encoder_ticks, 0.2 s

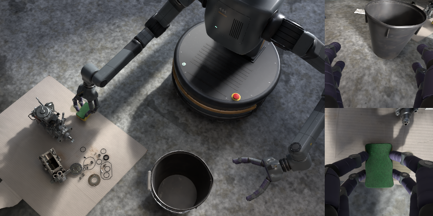R joints 8 25 -1 75 29 -60 80, 660 -491 59, 41 3 -91, 6 -100 0, 41, tips 22 -30 176, 22 31 176, -22 34 176, -22 -34 176. L joints -42 50 27 112 113 -41 25, 540 421 266, 69 -57 -45, -61 -79 7, 151, tips 22 88 176, 22 -88 176, -22 -88 176, -22 88 176. Torso joints 86. Camera 1159 363 1823, -39 -26 -88, -60 80 3
2136,2331,2033,2901,2382,1370,2956,41,22,-30,176,22,31,176,-22,34,176,-22,-34,176,1568,2621,2359,3323,3329,1579,2331,151,22,88,176,22,-88,176,-22,-88,176,-22,88,176,86

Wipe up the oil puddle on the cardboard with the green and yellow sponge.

2136,2330,2032,2899,2381,1372,2955,38,22,-27,176,22,29,176,-22,29,175,-22,-29,175,1568,2621,2358,3323,3329,1579,2331,151,22,88,176,22,-88,176,-22,-88,176,-22,88,176,85
